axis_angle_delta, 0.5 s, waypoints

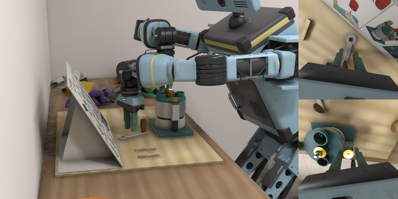R 406 -53 149, 0 0 -100, 21 -98 0, 39. L 588 64 50, 0 0 -100, 27 -96 0, 31. Base. Camera 1023 1486 536, -33 -91 -25, -94 34 -1

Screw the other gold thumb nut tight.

right position: -0.1 -0.1 0.0; rotation: 0.00 0.00 1.00 46.9; gripper: 1.6
left position: 0.0 0.0 0.0
base: 0.0 0.0 0.0
